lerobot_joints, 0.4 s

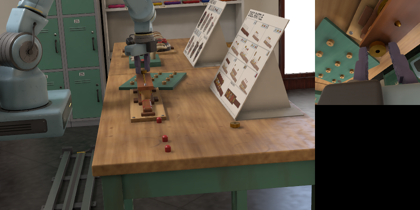R joints -42 30 -27 122 14 39 34, 453 147 88, 0 0 -100, -72 -69 0, 33. Torso joints 504. Base. Camera 386 -1626 405, 5 97 -25, 100 -7 -6
{"j1.pos": -41.9, "j2.pos": 29.7, "j3.pos": -27.1, "j4.pos": 122.0, "j5.pos": 14.3, "j6.pos": 38.5, "j7.pos": 33.8, "grip.pos": 45, "t1.pos": 504.5, "forward.pos": 0.0, "left.pos": 0.0, "turn_left.pos": 0.0}

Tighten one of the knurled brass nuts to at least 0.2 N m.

{"j1.pos": -30.9, "j2.pos": 26.7, "j3.pos": -11.4, "j4.pos": 123.9, "j5.pos": 1.0, "j6.pos": 35.2, "j7.pos": -4.3, "grip.pos": 45, "t1.pos": 504.5, "forward.pos": 0.0, "left.pos": 0.2, "turn_left.pos": 0.0}
